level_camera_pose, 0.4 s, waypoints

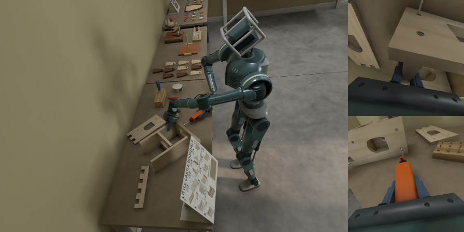R -40 1352 1406, -73 43 -53, -59 0 81, 42. L -274 1280 1232, -41 87 -30, 59 0 -81, 18. Base. Camera 1386, -12 68 72, 99 17 0
R490838601427543447441500581042 L431820558459587470559500419018 B500500500

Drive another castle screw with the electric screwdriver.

R489838600427543447441500581032 L432820558459587471559500419000
